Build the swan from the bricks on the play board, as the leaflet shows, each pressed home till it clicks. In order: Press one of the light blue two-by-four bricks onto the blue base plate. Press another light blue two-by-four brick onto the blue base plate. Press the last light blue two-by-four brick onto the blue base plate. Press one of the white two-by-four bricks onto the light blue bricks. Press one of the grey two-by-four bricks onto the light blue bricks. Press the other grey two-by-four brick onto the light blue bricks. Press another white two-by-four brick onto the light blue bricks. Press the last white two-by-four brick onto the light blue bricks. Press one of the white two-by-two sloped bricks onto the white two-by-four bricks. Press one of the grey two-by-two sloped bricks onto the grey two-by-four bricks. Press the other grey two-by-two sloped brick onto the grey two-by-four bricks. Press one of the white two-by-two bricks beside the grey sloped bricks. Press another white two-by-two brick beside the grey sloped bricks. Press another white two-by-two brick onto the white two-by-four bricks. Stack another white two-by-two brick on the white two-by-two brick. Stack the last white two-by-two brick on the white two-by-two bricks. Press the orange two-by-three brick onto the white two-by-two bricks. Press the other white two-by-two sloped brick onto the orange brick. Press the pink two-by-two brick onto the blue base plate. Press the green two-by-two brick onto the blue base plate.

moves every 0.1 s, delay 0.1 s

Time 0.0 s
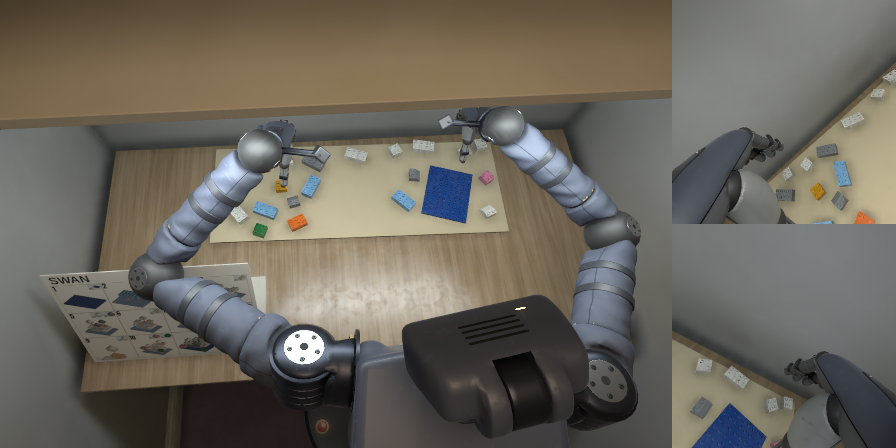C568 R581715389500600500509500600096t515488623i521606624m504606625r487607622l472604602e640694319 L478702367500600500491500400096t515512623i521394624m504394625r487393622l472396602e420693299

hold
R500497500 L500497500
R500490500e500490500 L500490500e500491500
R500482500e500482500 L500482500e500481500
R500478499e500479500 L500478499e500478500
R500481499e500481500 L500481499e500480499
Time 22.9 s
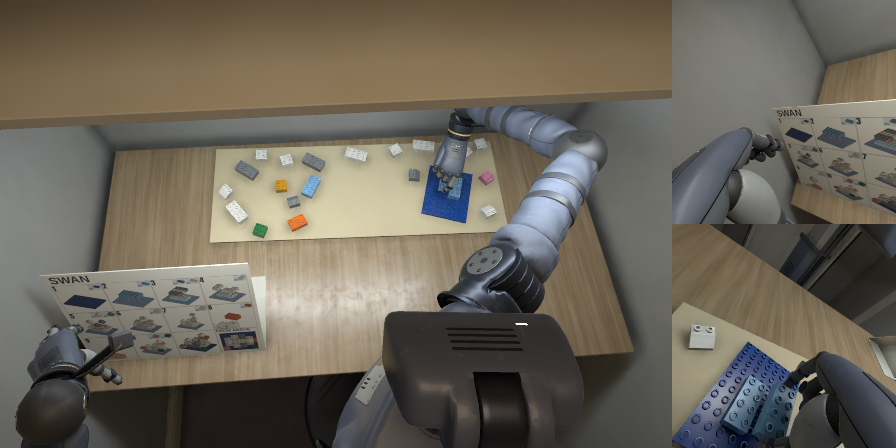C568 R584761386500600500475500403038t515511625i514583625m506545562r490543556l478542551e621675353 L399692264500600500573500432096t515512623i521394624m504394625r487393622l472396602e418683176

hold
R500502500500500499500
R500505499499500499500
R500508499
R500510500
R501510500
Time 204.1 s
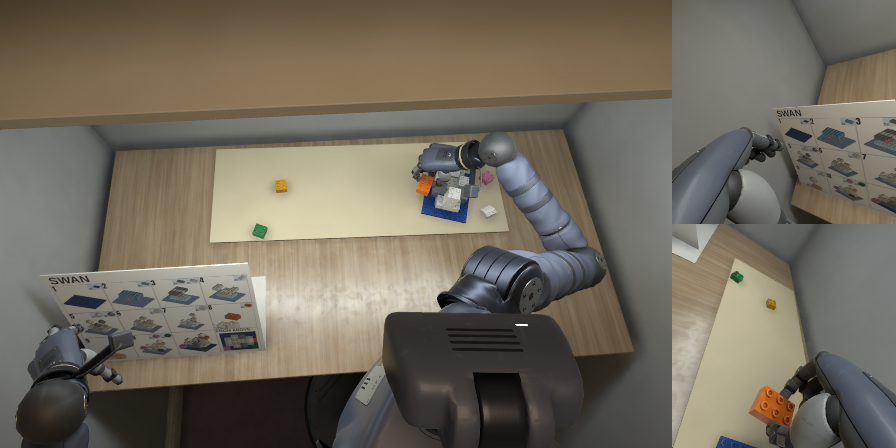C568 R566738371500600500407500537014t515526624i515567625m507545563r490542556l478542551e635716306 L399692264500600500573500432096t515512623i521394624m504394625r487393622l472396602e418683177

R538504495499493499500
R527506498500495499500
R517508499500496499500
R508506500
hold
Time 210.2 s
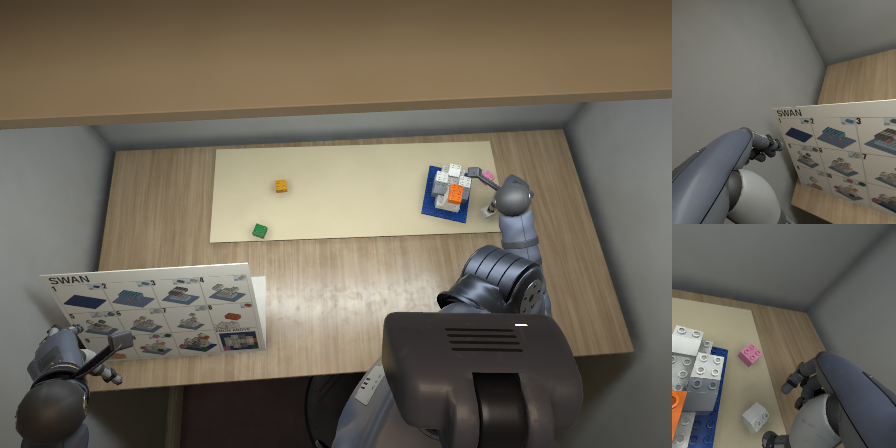C568 R613754365499600500570500571030t515515624i515577625m506543574r490540566l479539559e615737274 L399692264500600500573500432096t515512623i521394624m504394625r487393622l472396602e418683176

R501514500500521500500e486511512
R500511499499516500500
R499509500499510500500
R500505500500505500500
hold
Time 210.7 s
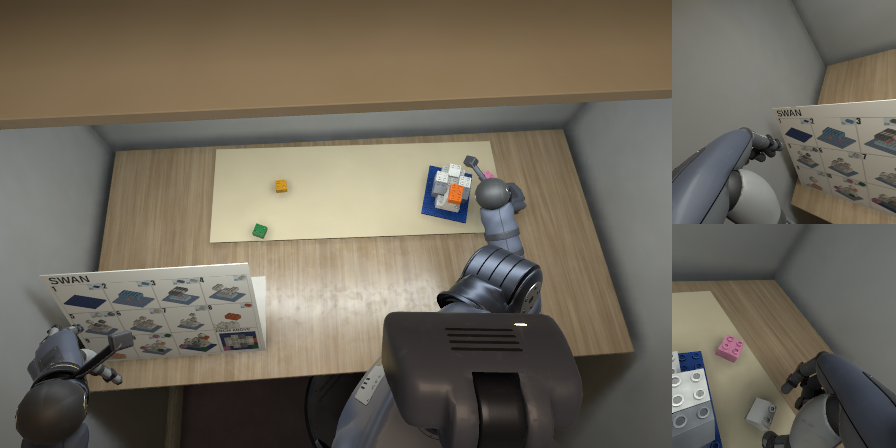C568 R614761364500600500590500543030t515515624i515577625m506543574r490540566l479539559e610741280 L399692264500600500573500432096t515512623i521394624m504394625r487393622l472396602e418683176

hold
hold
R501507502
R502515503500499500500t500504500i500496500
R501517502t500505500
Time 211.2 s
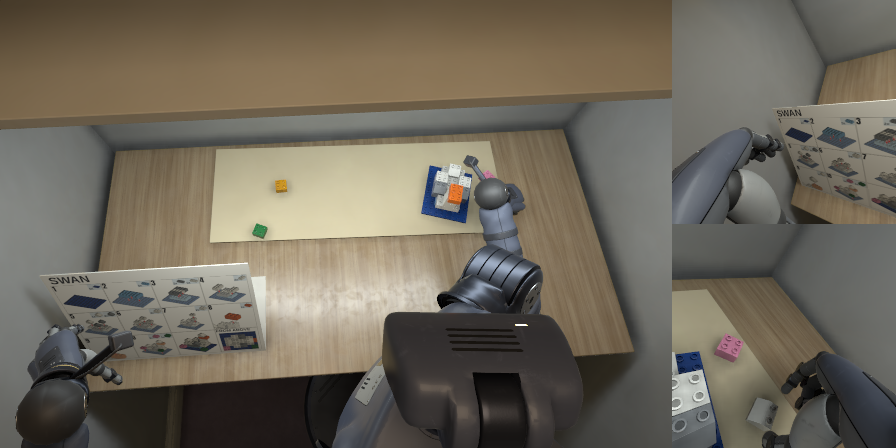C568 R614762365500600500591500541030t515515624i515577625m506543574r490540566l479539559e609741280 L399692264500600500573500432096t515512623i521394624m504394625r487393622l472396602e418683176

R500514501i500496500
R500511500t500504500i500496500
R500508500t500503500i500496500
R500504500t500503500i500496500
Rt500503500i500496500
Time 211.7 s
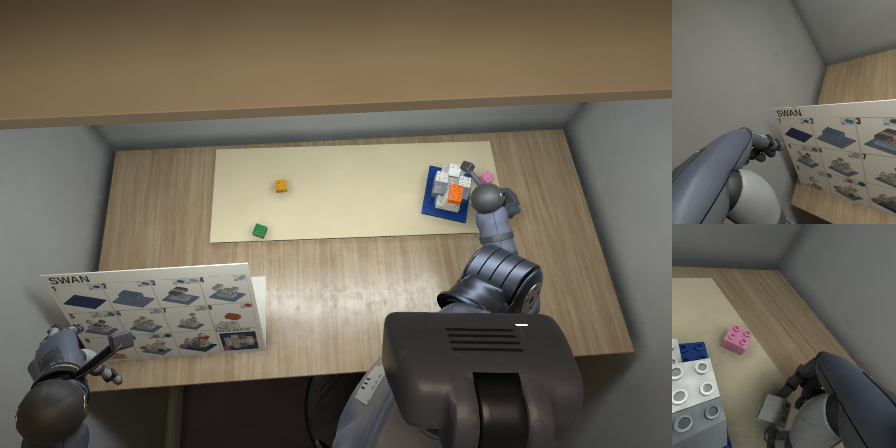C568 R614770365500600500591500542021t515522624i515571625m506543574r490540566l479539559e608741278 L399692264500600500573500432096t515512623i521394624m504394625r487393622l472396602e418683176

R500500500t500503500i500496500
Rt500503500i500496500
R500499500e505497500
R500494500500497500500t500511498i501489497m500500498r500500498l500500498e513493500
R500488500500493500500t501519495i502482494m500500497r500500497e516491499
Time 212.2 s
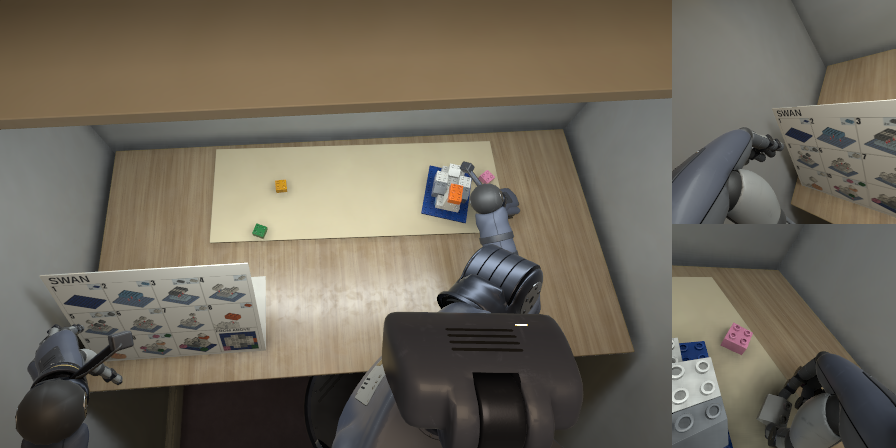C568 R614769365500600500591500542016t515524624i515568626m506543574r490540566l479539559e608741278 L399692264500600500573500432096t515512623i521394624m504394625r487393622l472396602e418683176

R500485499500487500500t502520494i503480493m500500497r500500497l501500497e518489495
R500482500500480500500t502522494i503480494m500500497r500500497l501501497
R499480500500475500500m500500497r500500497
R498478500500472500500m500500497r500500497l500501498
R497477500500471500500i504479493m500500497r500500497l500500498
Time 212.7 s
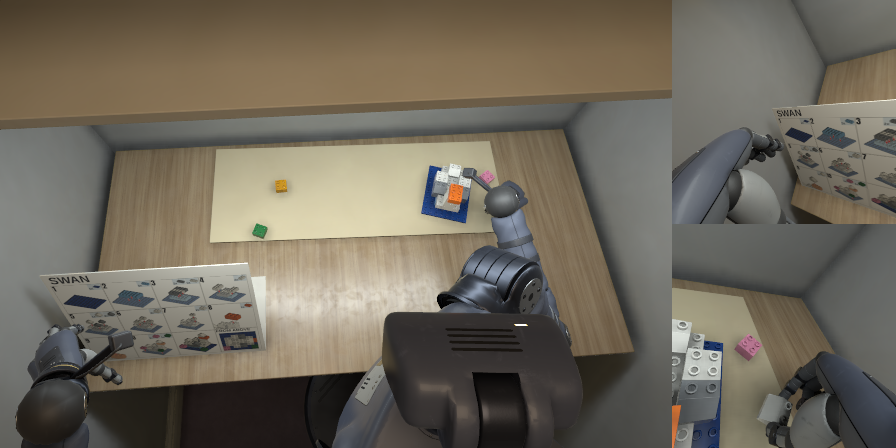C568 R614760365500600500571500570014t515526624i515566625m507543569r490540561l479540555e619734274 L399692264500600500573500432096t515512623i521394624m504394625r487393622l472396602e418684176

R497477501500471500500e527471489
R495478501500471501500m500500497r500501497l500501498e524472491
R494478501500470501500e516480493
R492479500500471501500e507492497
R491479501500471500500i502479493m500501498r500501499l500501499e502500501
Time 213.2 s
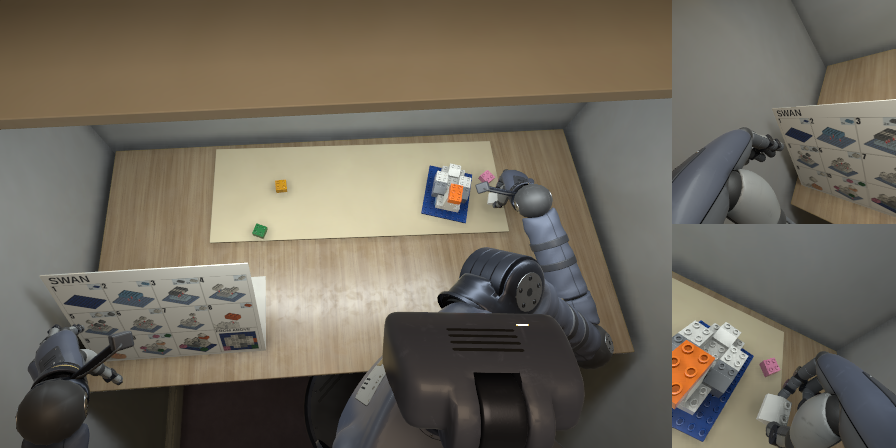C568 R611748366500600499523501597014t515526624i516566625m507543565r490541557l478541552e631721269 L399692264500600500573500432096t515512623i521394624m504394625r487393622l472396602e418683176

R489480501500471500500e501502507
R487482502500470501500e500504512
R485484502500470501500m500501499r500501499e504499515
R483486502500471500500e510491516
R481488502500471500500e513488519
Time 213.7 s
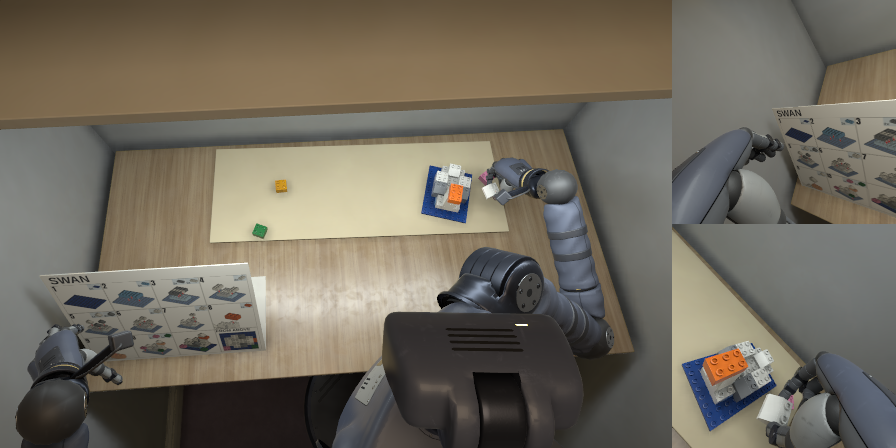C568 R604738367500600500468500595015t515526624i515566625m507545563r490542556l478542551e633721273 L399692264500600500573500432096t515512623i521394624m504394625r487393622l472396602e418683176

R480490502500470500500
R479493502500470500500
R478496502500471500500
R477498503500471501500
R478499503500471501500
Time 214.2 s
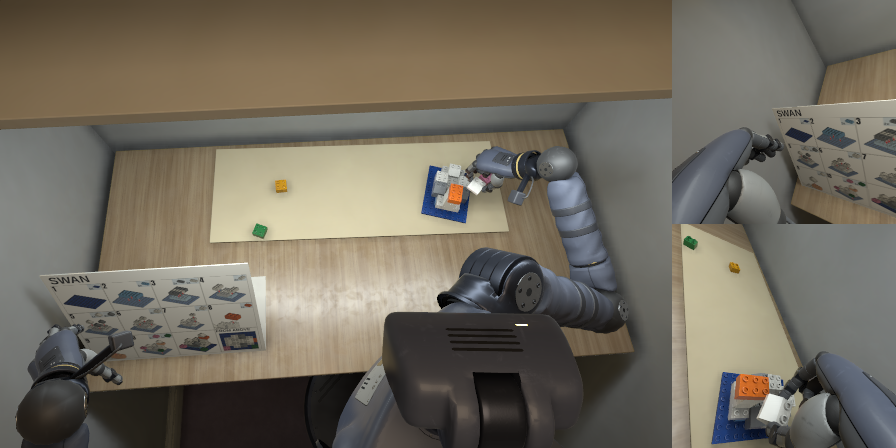C568 R593734368500600500422500563015t515526624i515566625m507545562r490542556l478542551e639714285 L399692264500600500573500432096t515512623i521394624m504394625r487393622l472396602e418683176

R481501502500475500500
R484503501500479500500
R489505501500484500500
R494506501500489500500
R498504500
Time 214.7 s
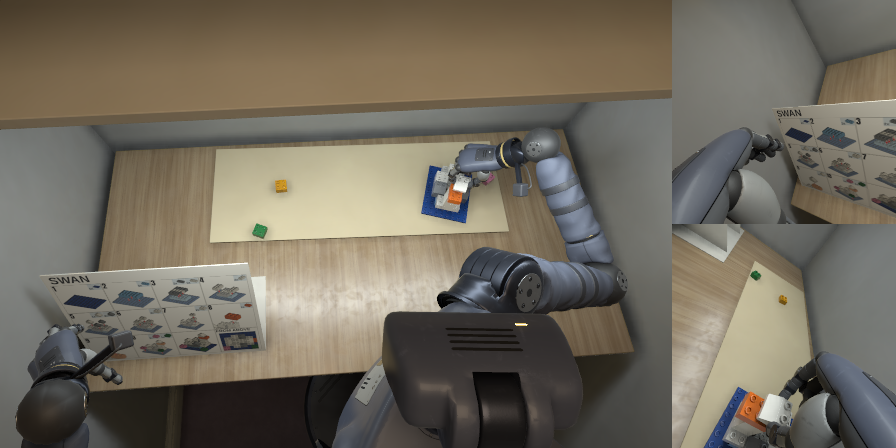C568 R584735369500600500404500527015t515526624i515566625m507545562r490542556l478542551e640711298 L399692264500600500573500432096t515512623i521394624m504394625r487393622l472396602e418683176

hold
hold
R499503500500499500500
R499507500500498500500
R499507500
R500504500
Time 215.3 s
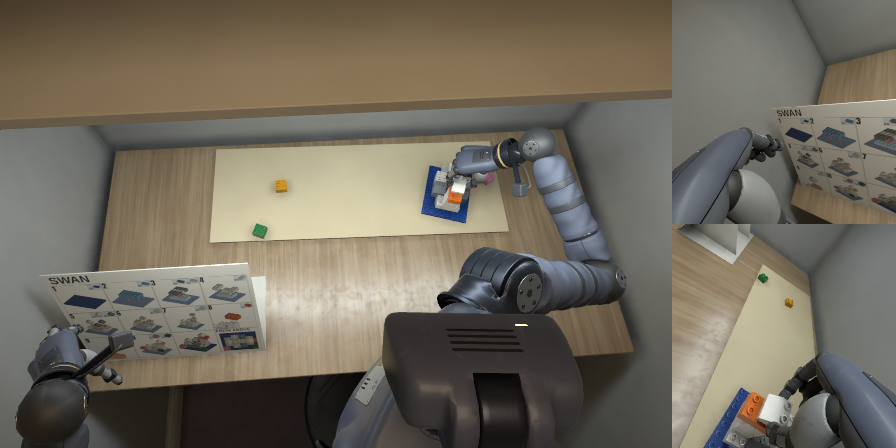C568 R584737369500600500403500523015t515526624i515566625m507545562r490542556l478542551e640712299 L399692264500600500573500432096t515512623i521394624m504394625r487393622l472396602e418683176

R500503500
R500504500
R500505500
R500506500
R500508500499499500500
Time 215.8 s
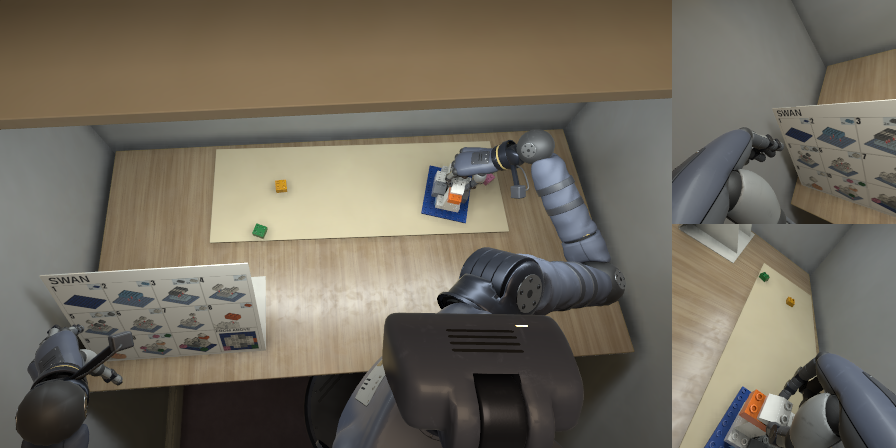C568 R584739369500600500403500523015t515526624i515566625m507545562r490542556l478542551e640712299 L399692263500600500573500432096t515512623i521394624m504394625r487393622l472396602e418683176

R500509500
R500507500
hold
hold
R500503500
R500500500t501516496i503485496r500501500
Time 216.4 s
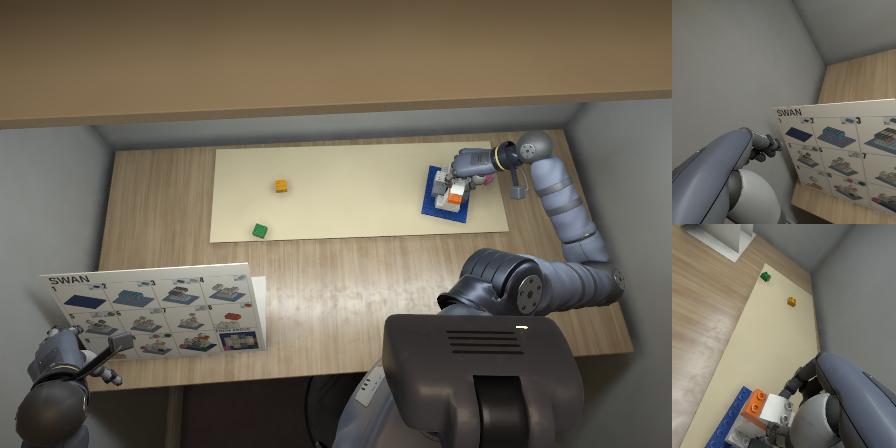C568 R584740369500600500403500523015t515526624i515566625m507545562r490542556l478542551e640712299 L399692263500600500573500432096t515512623i521394624m504394625r487393622l472396602e418683176

R499500500500500500500t500505499i501495499r500501500
Rt500499500i500501500r500499500
R500500499t500498500i500502500r500499500
Rt500498500i500503500
Rt500497500i500504500
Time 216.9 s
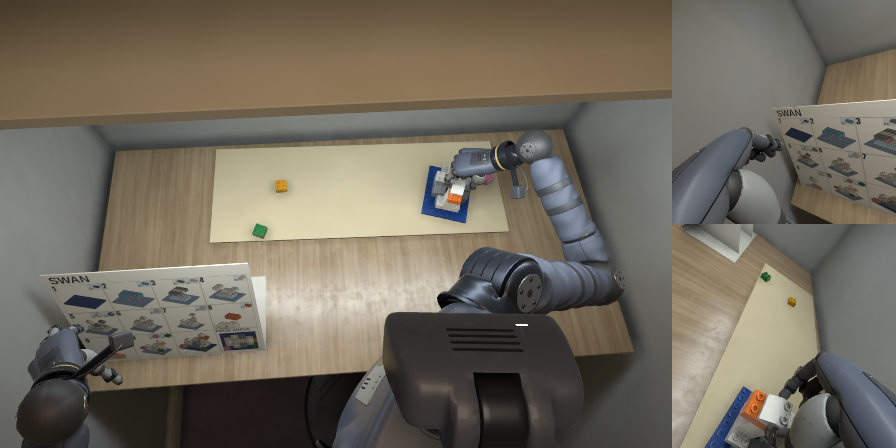C568 R584740369500600500403500522018t515523624i515568625m507545562r490542556l478542551e640712299 L399692264500600500573500432096t515512623i521394624m504394625r487393622l472396602e418683176

Rt500495500i500506500m500499505r500500503l501498502
Rt500497500m500498507r500499504l500499503
Rm500498507r500499507l500498506 L500500500
Rm500500506l500499504
Rm500500505r500499504l500500502
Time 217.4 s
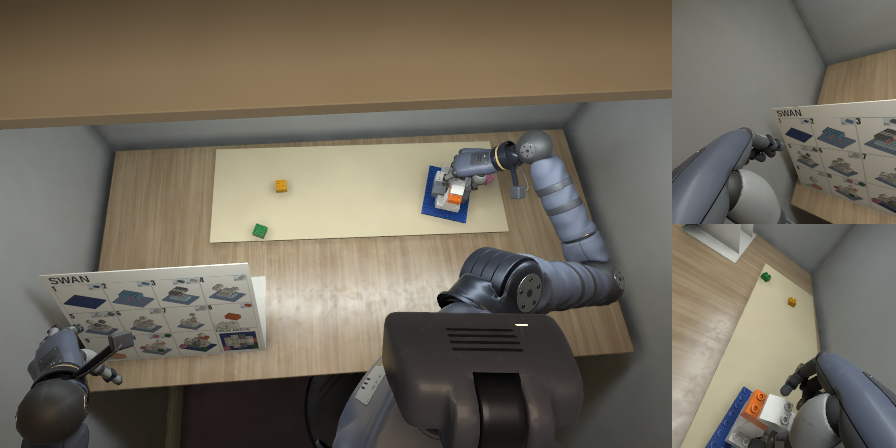C568 R584740369500600500403500522025t515519624i515575625m507543569r491541561l478540555e640712299 L399692264500600500573500432096t515512623i521394624m504394625r487393622l472396602e418683176

Rr500500502l501500502
R500498500r500500502l501499502
R500490500l500500502
R502484502500501500500l500500501
R513488509502506499500l500500501
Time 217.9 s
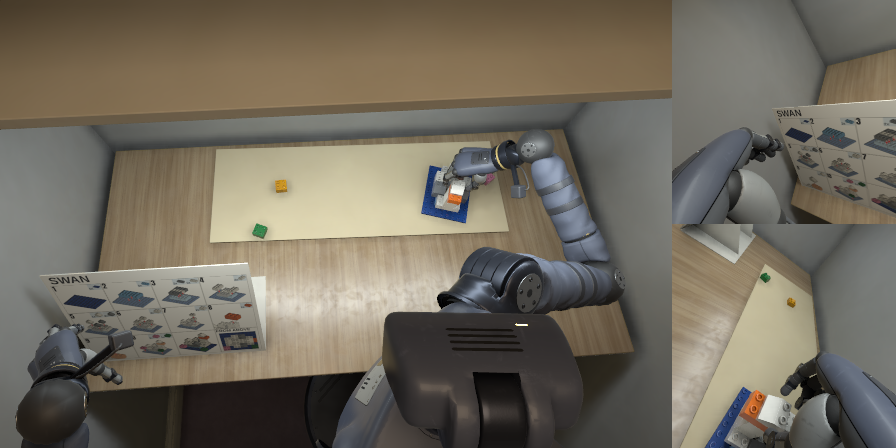C568 R584738369500600500403500523025t515519624i515575625m507543574r491540566l479539559e640712299 L399692264500600500573500432096t515512623i521394624m504394625r487393622l472396602e418683177

R525495517504512499500t500497500i500503500
R534501524505516499500
R539506527506518498500
R540514528507519497500
R537521527506520496500
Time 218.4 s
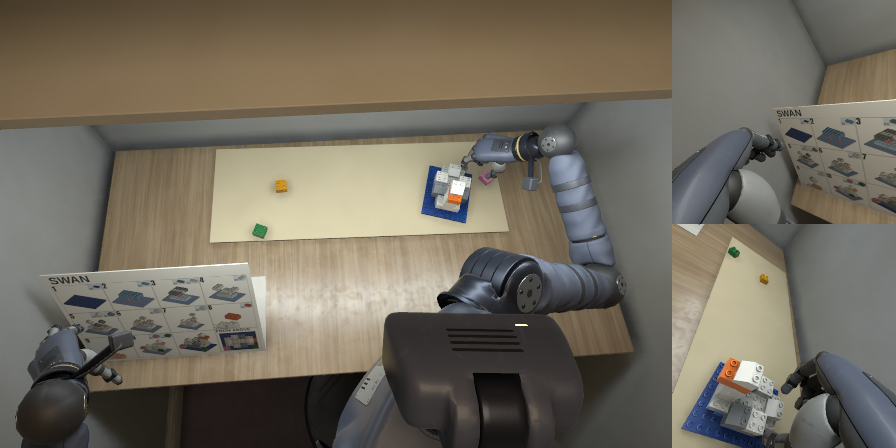C568 R598736379503600507410500544029t515516624i515577625m507543574r491540566l479539560e640713297 L399692264500600500573500432096t515512623i521394624m504394625r487393622l472396602e418683177

R531530523506520495500
R525538519506520495500
R516539512505517495500
R508536506504514496500
R503529503504511497500
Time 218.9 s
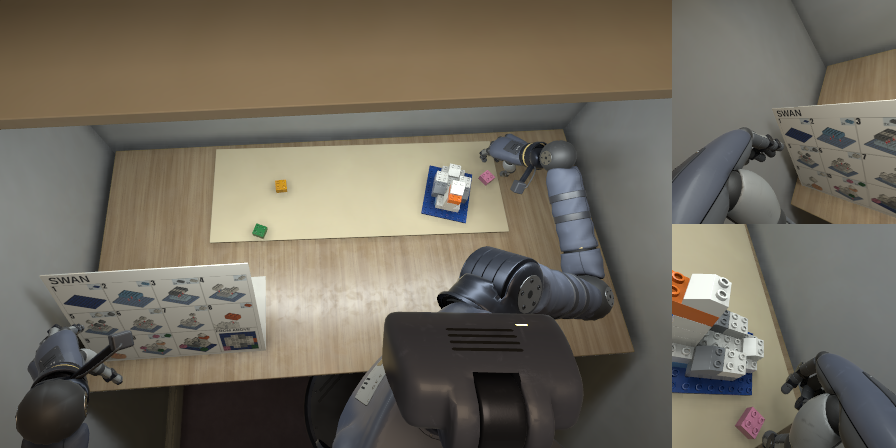C568 R614752390515598513432501573029t515516624i515578625m507543574r491540566l479539560e636719292 L399692264500600500573500432096t515512623i521394624m504394625r487393622l472396602e418683176

R500521501503507498500
R499511500501503498500
R500503500500501499500
R500500500
hold
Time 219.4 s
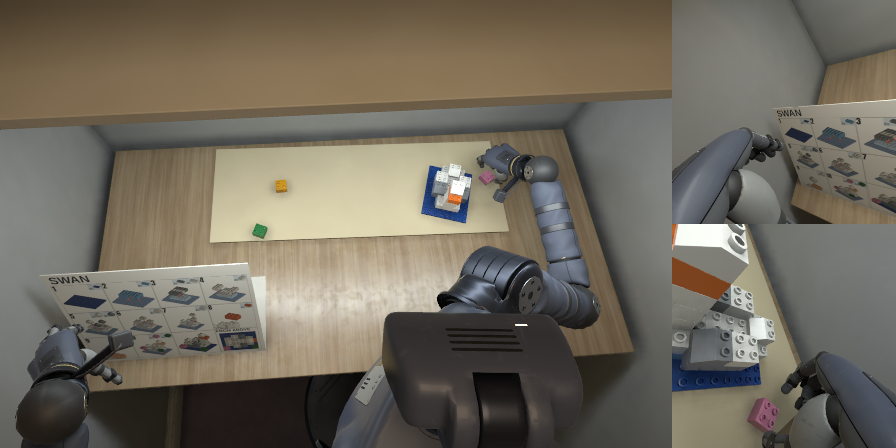C568 R615762391520597514441500580029t515516624i515578625m507543574r491540566l479539560e632724289 L399692264500600500573500432096t515512623i521394624m504394625r487393622l472396602e418683176

R500501500
R500506501
R500513501t500505500i500496500
R500516500t500506500i500495500
R500514500i500495500
R500511500t500504500i500495500
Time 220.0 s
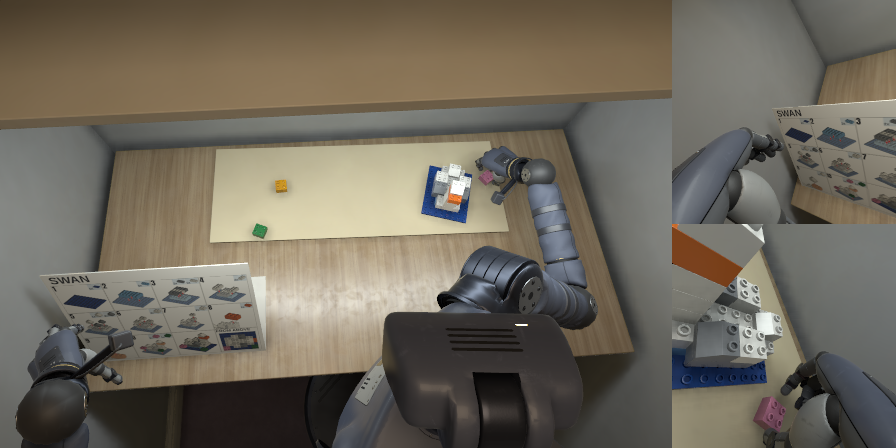C568 R615766391520597514440500580024t515520624i515574625m507543574r491540566l479539560e631725288 L399692264500600500573500432096t515512623i521394624m504394625r487393622l472396602e418683177

R500508500t500504500i500495500
R500504500t500504500i500495500
Rt500504500i500495500
Rt500501500i500499500
Rt500508498i501491498m500500499r499500499l500500499
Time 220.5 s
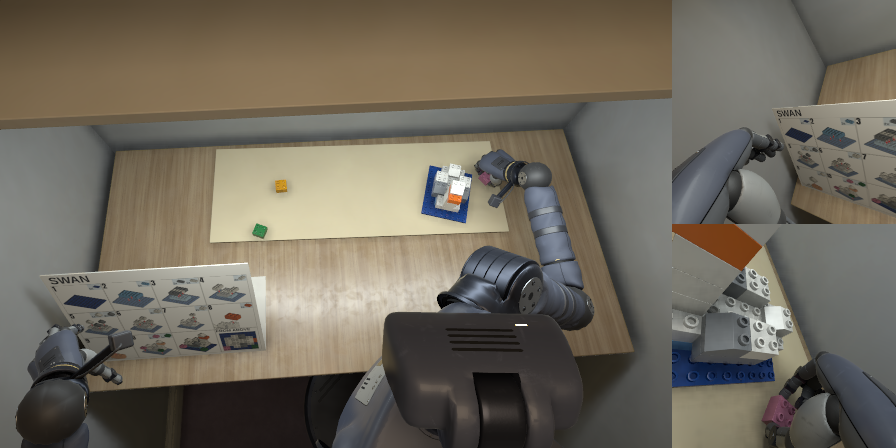C568 R615770391520597515440500580016t515524625i515568626m507543574r491540566l479539560e630726288 L399692264500600500573500432096t515512623i521394624m504394625r487393622l472396602e418683177

R500499500t501516495i502484495m500500497r500500497l501500497
R500492500500502500500t502521494i503479493r500500497
R499483500500505500500m500500497r500500497l501501497
R495474501500510500500t502521494i503479493m500500497r500500497
R490468502500515500500m500500497r500500497l500500498
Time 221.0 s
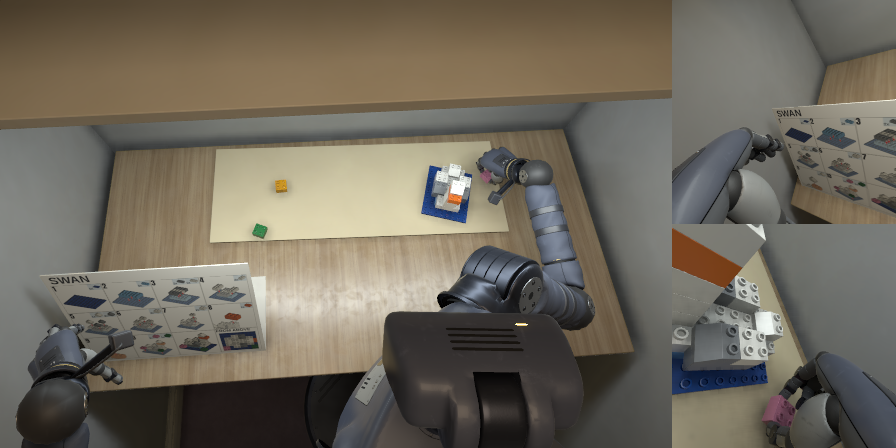C568 R615765391521597513445500584014t515526624i515567625m507543570r490540562l479540556e630726288 L399692264500600500573500432096t515512623i521394624m504394625r487393622l472396602e418683177

R478467505500519500500m500500497r500500497l500500498
R468470507500522500500
R459478509500524500500m500500497r500501497l500501498
R454487510500524500500
R453494510500524500500m500500497l500501498
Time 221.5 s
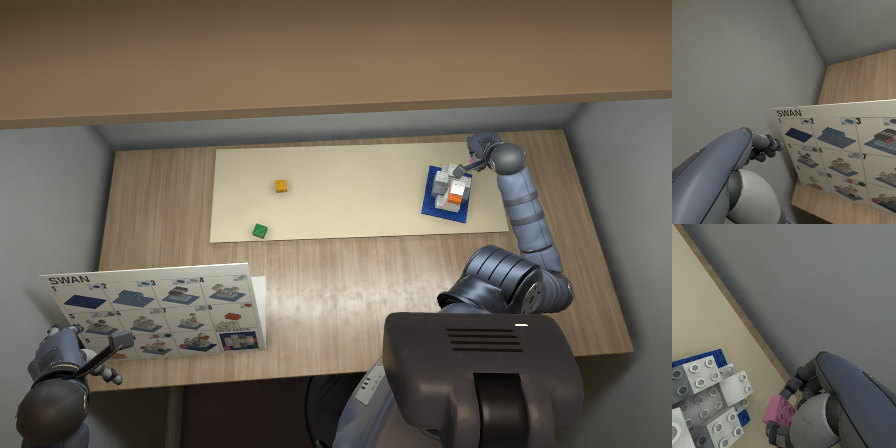C568 R599750395524597505481500598014t515526624i515567625m507543566r490541558l479540553e624731298 L399692264500600500573500432096t515512623i521394624m504394625r487393622l472396602e418683177

R454500509500524500500m500501498r499501499
R460506508500521500500
R469511507500517500500
R481514504500513500500m500501499r500501499l500501499
R491514502500508500500
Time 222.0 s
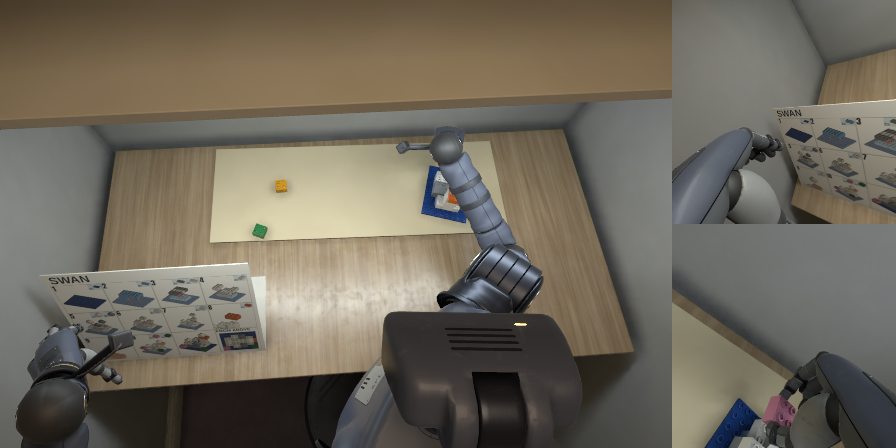C568 R578753399524597495519500598015t515526624i515567625m507544563r490542557l478541551e606737316 L399692264500600500573500432096t515512623i521394624m504394625r487393622l472396602e418683177

R497509500500504500500
hold
hold
hold
R500503501499499500500
R499507502499499501500
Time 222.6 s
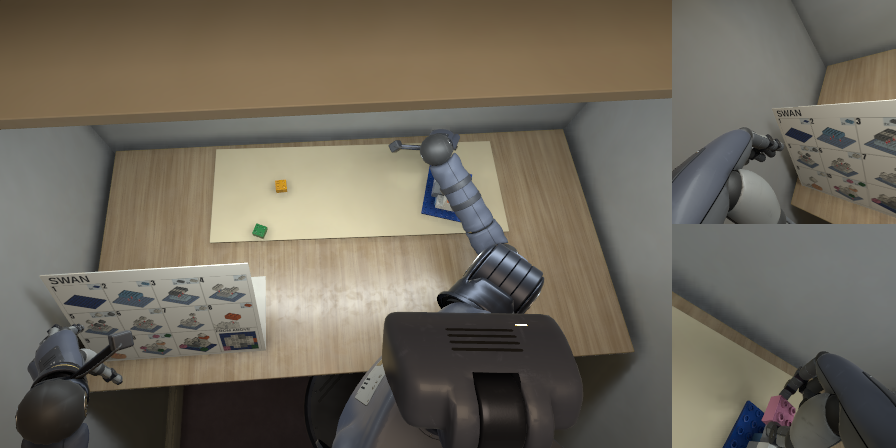C568 R577756399524597494525500597015t515526624i515567625m507545562r490542556l478542551e603739317 L399692264500600500573500432096t515512623i521394624m504394625r487393622l472396602e418683177

R499518501
R500527500
R501524499
R501514499500500500500
R501507500
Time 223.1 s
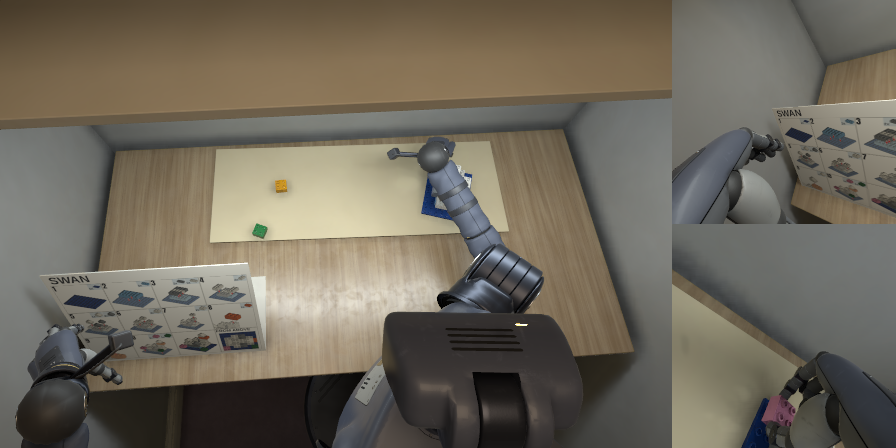C568 R577766399523597493524501597015t515526624i515567625m507545562r490542556l478542551e602740314 L399692264500600500573500432096t515512623i521394624m504394625r487393622l472396602e418683176

R500505500
R500505500
R500505499
R502508498e504499498
R504510498499500500500
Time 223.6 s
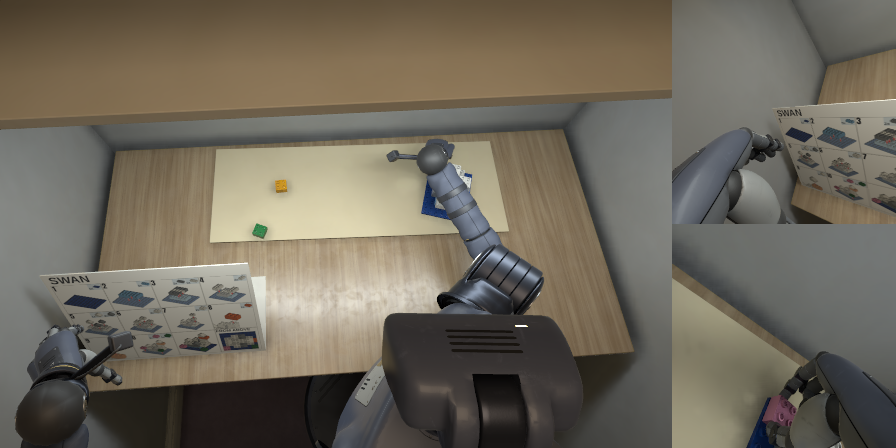C568 R577768400523597494524500597015t515526624i515567625m507545562r490542556l478542551e602741313 L399692263500600500573500432096t515512623i521394624m504394625r487393622l472396602e418683176

R504509498
hold
hold
hold
R501504499
R500500500t501516496i503484496
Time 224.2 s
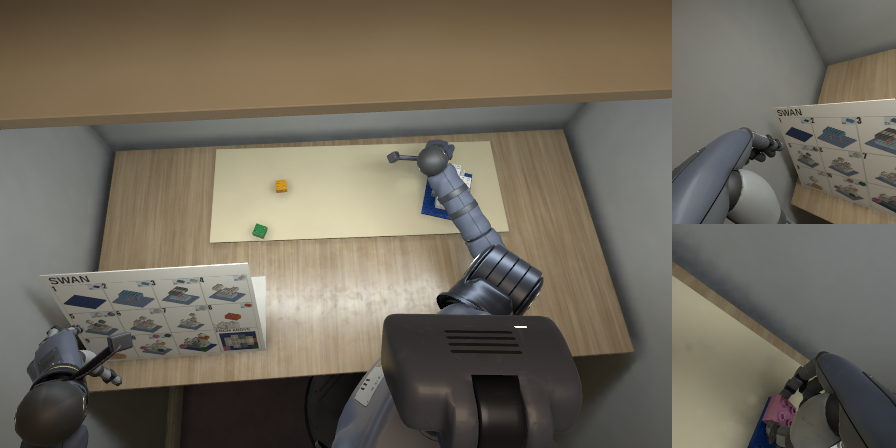C568 R577769399523597494524500597015t515526624i515567625m507545562r490542556l478542551e603740313 L399692263500600500573500432096t515512623i521394624m504394625r487393622l472396602e418683176

R499500500t500505499i501494499
Rt500499500i500501500
Rt500498500i500502500
R499501500t500497500i500503500 L500500499
hold
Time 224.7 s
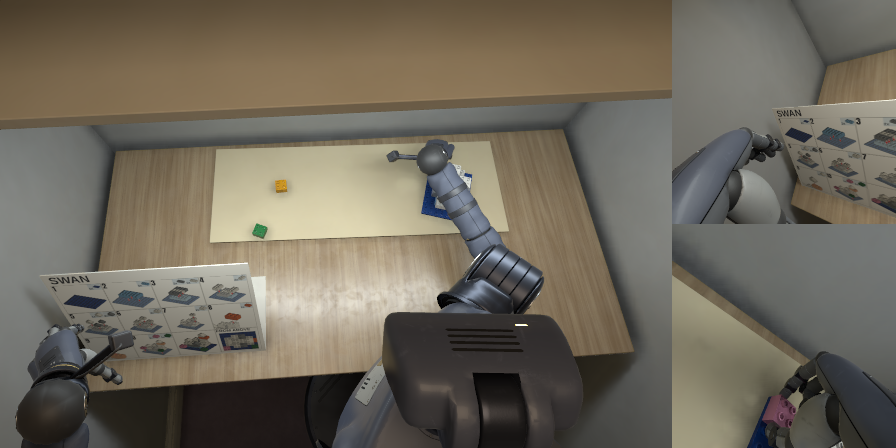C568 R577768399523597493524501597018t515524624i515570625m507545562r490542556l478542551e603740313 L399692264500600500573500432096t515512623i521394624m504394625r487393622l472396602e418683177

hold
Rt500499500i500501500m500499504r500498502l500499501
R500499500t500499500i500501500m500499506r500498506l501498505
R500498500t500499500i500501500m499500506r500499506l500498504
R500497501t500499500i500501500m499500506r500500504l501498505
R499495501m500500505r500500502l501499504
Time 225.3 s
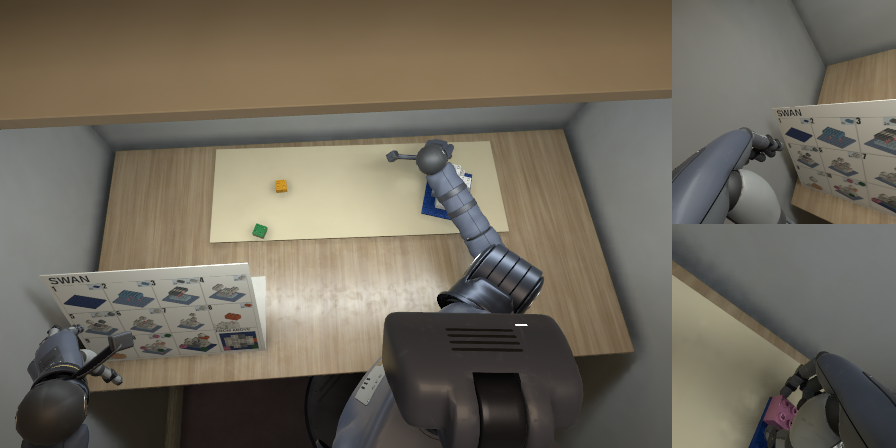C568 R576768399523597493524501597021t515522624i515572625m507544568r490540561l478540555e602740313 L399692263500600500573500432096t515512623i521394624m504394625r487393622l472396602e418683176

R498491500m500500502r500500502l501500504
R499485500m500500502r500500502l500500502 L500500501
R498482499500499500500r500500502l500500501
R488484494500495502500r500500502
R475488489501490503500t500495500i500504500m500500501
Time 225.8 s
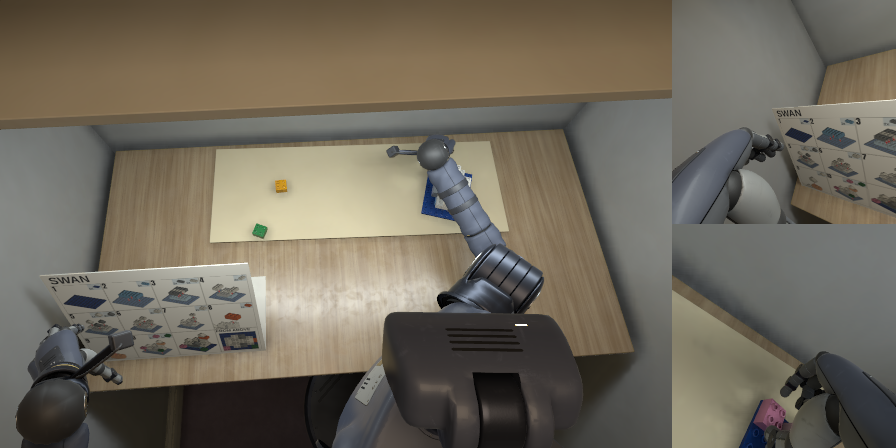C568 R576762400523597493524501597022t515521624i515573625m506544573r490540564l479539559e602740316 L399692264500600500573500432096t515512623i521394624m504394625r487393622l472396602e418683177

R463494484501487504500t500494500i500505500
R456498481500485505500
R453500480500484506500
R453500480500483506500e493503497
R453500480499483506500e493503499
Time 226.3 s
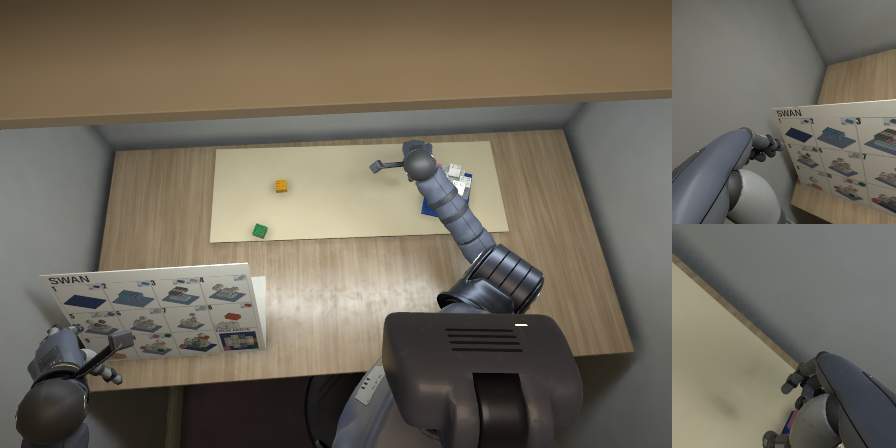C568 R555759392516599499499501600030t515516624i515578625m506544574r490540566l479539559e599742313 L399692264500600500573500432096t515512623i521394624m504394625r487393622l472396602e418683177

R454500481499484506500e490503500
R453500481498484506500
R453500480498483506500
R453500481498483506500
R454500481498484506500
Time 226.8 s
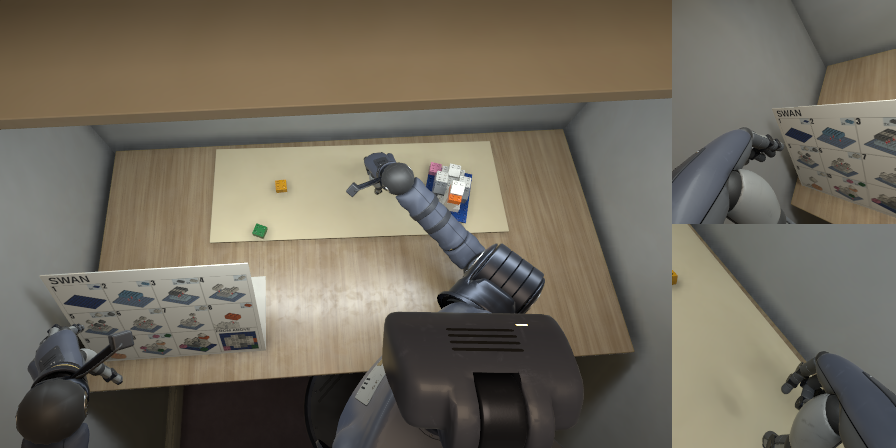C568 R529759382506600501468501595030t515516624i515578625m506544574r490540566l479539559e593744314 L399692264500600500573500432096t515512623i521394624m504394625r487393622l472396602e418683176

R453499481497484506500
R453500481497484505500
R453500481497484505500
R453500481496483505500
R454500482496483505500
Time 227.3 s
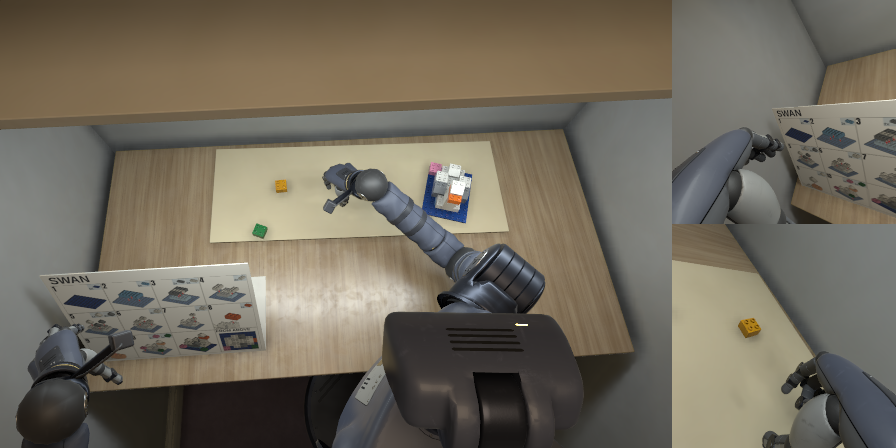C568 R502759372497600497441501580030t515516624i515578625m506544574r490540566l479539559e581745317 L399692264500600500573500432096t515512623i521394624m504394625r487393622l472396602e418683176

R454500482496484505500
R453499481496484504500
R453499481496484504500
R453500482495484504500
R454500483495484503500
